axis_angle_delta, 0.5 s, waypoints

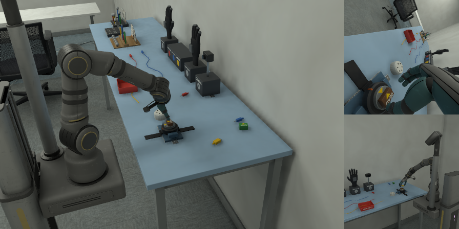R 407 151 95, 31 0 -95, 1 100 0, 48, tips 12 9 104, 18 70 105, 4 70 105. Base. Camera 96 -962 795, 25 82 -52, 95 -31 -4

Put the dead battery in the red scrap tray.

position: 0.9 0.0 -2.6; rotation: -0.79 0.56 0.26 0.1; gripper: 4.8; thumb: 0.0 0.1 0.0; index: 0.0 -0.2 0.0; middle: 0.0 -0.1 0.0
base: 0.0 0.0 0.0
